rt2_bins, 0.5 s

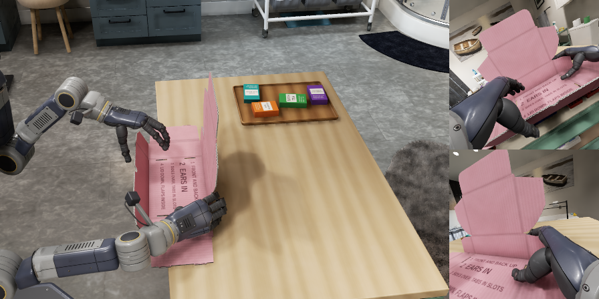R 608 -109 891, 30 82 -50, 90 -7 43, 64, tips 16 9 124, 21 87 125, 3 88 125, -12 90 122, -27 79 111. L 484 61 933, 35 -26 -90, -92 10 -38, 92, tips 15 7 124, 21 -99 126, 4 -101 125, -13 -101 122, -28 -100 105. Base. Camera 524 -1054 1783, 12 79 -61, 99 -14 1

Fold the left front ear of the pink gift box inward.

0 128 128 128 128 128 128 80 128 128 128 128 128 128 128 128 128 128 128 128 128 128 128 141 188 119 101 155 127 7 128 128 128 128 128 128 128 128 128 128 128 128 128 128 128 128 128 128
